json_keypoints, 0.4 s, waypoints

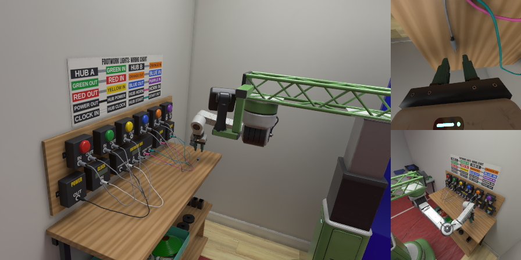R 712 -374 82, 5 -42 -91, 99 12 0, 33. Base. Camera 210 1095 753, 32 -89 -33, -92 -37 9
{"arm": {"points": [706.1, -324.5, 191.2, 686.1, -377.4, 82.2, 738.3, -371.2, 82.3]}, "base": [0.0, 0.0, 0.000]}

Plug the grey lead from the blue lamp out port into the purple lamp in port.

{"arm": {"points": [706.5, -323.4, 135.9, 685.5, -376.8, 27.3, 737.8, -371.0, 27.1]}}
